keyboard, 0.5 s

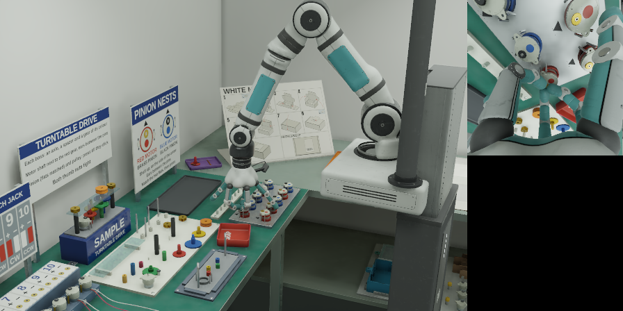R 27 852 1802, 0 100 0, -28 0 -96, 5, tips 0 -10 130, 105 -34 135, 7 9 130, -7 8 131, -106 -35 135. Camera 885, 0 35 94, 100 0 0

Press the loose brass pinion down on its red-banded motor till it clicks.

> f4 x5 index 2 0 -1 little -2 0 -2
